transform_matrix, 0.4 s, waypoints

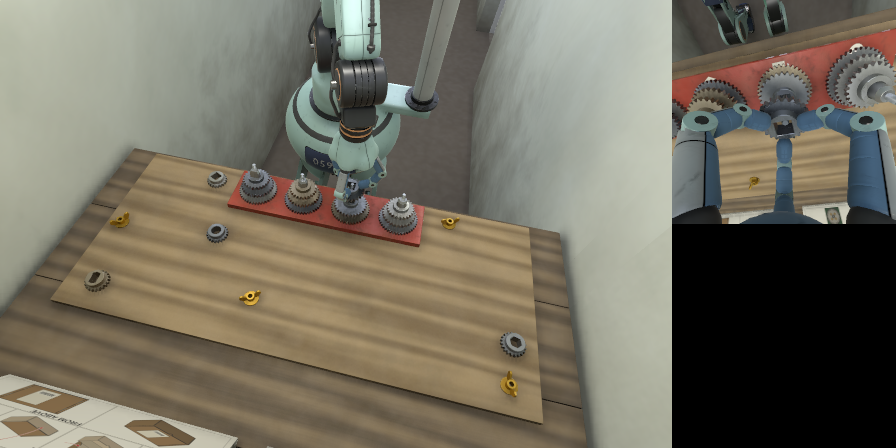R 256 96 108, 1 0 -100, 66 75 1, 29, tips 0 -24 131, 20 12 131, -18 11 132. Base. Camera 805 176 730, -58 -11 -81, -24 97 3
matrix: -0.751 0.661 0.007 0.256 0.661 0.751 0.004 0.096 -0.003 0.007 -1.000 0.108; gripper: 0.029; thumb: 0.000 -0.024 0.131; index: 0.020 0.012 0.131; middle: -0.018 0.011 0.132
base: 0.000 0.000 0.000

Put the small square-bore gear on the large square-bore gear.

matrix: -0.750 0.661 0.007 0.256 0.661 0.750 0.003 0.097 -0.003 0.007 -1.000 0.070; gripper: 0.014; thumb: 0.000 -0.009 0.123; index: 0.001 0.000 0.117; middle: -0.001 0.000 0.118
